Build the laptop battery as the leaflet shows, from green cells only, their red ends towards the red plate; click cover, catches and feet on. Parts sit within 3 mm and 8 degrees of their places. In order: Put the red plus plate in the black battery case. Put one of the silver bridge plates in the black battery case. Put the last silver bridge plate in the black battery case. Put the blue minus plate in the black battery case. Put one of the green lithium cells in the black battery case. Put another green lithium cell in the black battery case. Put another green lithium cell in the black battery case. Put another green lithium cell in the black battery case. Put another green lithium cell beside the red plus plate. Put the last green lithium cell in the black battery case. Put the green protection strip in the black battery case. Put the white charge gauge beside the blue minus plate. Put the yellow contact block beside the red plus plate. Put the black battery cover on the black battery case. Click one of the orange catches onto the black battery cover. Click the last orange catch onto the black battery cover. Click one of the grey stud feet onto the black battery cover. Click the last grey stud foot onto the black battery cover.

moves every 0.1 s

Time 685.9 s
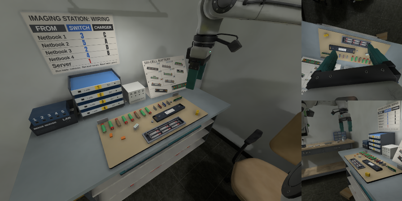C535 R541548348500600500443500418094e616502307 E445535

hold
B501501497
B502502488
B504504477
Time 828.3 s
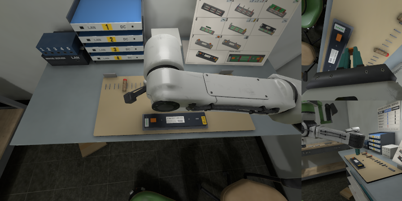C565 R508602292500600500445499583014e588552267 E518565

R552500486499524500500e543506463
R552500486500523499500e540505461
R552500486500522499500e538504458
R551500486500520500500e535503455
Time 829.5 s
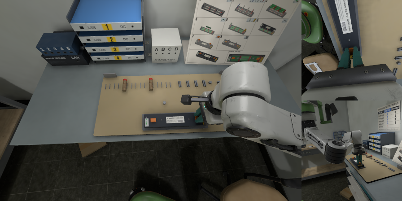C565 R547608281500600500496500600014e616559231 E518565

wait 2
R500501499
R500502499
R499503500
R499504500
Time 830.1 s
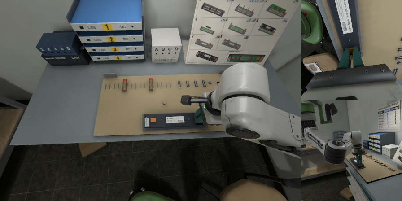C565 R547609281500600500496500600014e616559231 E518565

R500505500
R501505500
R501507500
R500509500
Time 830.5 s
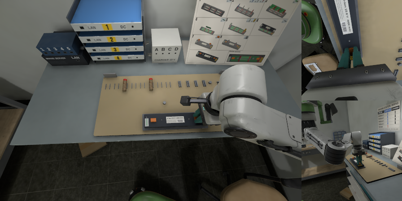C565 R546610281500600500496500600014e616560231 E518565

R500511500
R500500500
hold
hold
hold
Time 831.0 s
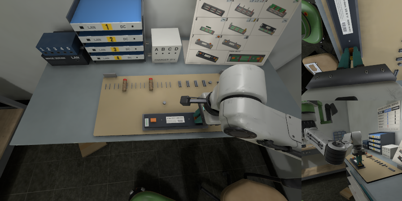C565 R546610281500600500496500600014e615560231 E518565

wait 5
R500500500500500500510
hold
hold
hold
hold
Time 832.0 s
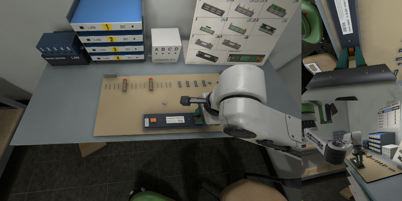C565 R546610281500600500496500600024e615560231 E518565

hold
R501495500
R501487501
R505482508
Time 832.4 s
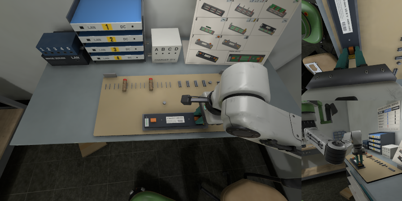C565 R547608282500600500496500600024e616559231 E518565

R511481520
R518486532
R523492541e499486512
R525497545e497487514
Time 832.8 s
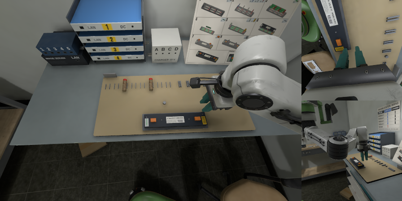C565 R554602294500600499496501600024e616554235 E518565

R526499546e495489515
R526500547e493491517
R526500547e491491519
R524501545e489493520
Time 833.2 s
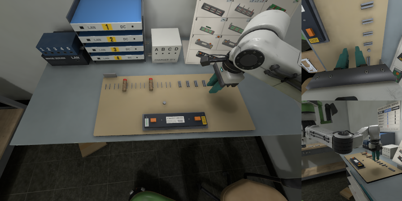C565 R565602314500600499496501600024e613549243 E518565

R522505541e489494518
R518510532
R512515520
R506514510
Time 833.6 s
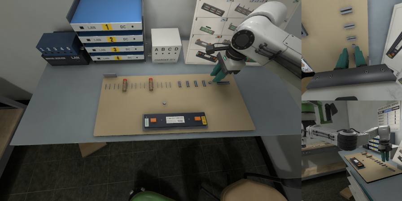C565 R572605327500600499496501600024e608548249 E518565

hold
hold
hold
R500500500
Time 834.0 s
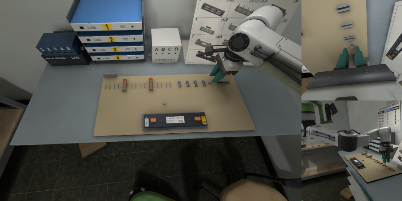C565 R573607328500600500496500600024e608549250 E518565

R500501500
R500508500
R500515500
R499517500
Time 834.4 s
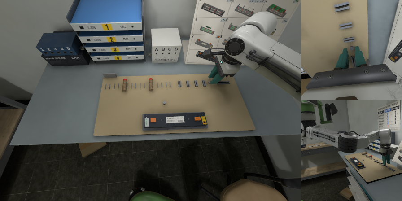C565 R573612329500600500496500600024e607551250 E518565

R499514500
R500510500
R501507500
R500504500
